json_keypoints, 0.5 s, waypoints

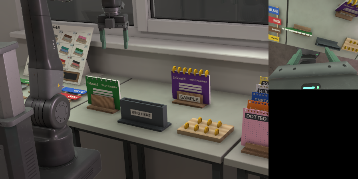R 435 -78 292, 0 0 -100, 15 -99 0, 80. Camera -1072 -891 704, 85 42 -33, 42 -91 -7
{"arm": {"points": [435.2, -77.6, 412.3, 427.6, -28.2, 292.2, 442.5, -127.4, 292.4]}}

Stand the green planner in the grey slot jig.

{"arm": {"points": [456.5, -31.9, 367.2, 435.9, -9.3, 247.3, 476.3, -54.1, 247.1]}}
